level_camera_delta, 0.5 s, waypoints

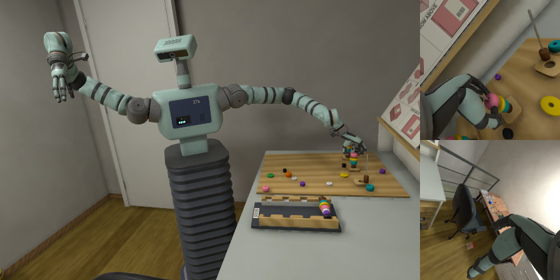R -482 52 865, 0 100 0, 19 0 -98, 81, tips 13 -10 103, 18 89 104, 3 90 105. L 592 486 1103, 0 100 0, -95 0 32, 15, tips 14 -20 91, 14 -58 92, 5 -38 53. Base. Camera 565, -4 29 96, 99 13 0

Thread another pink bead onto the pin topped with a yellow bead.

R500500500 L500504500500500500510t499506500i499492500m500501505 B500500500
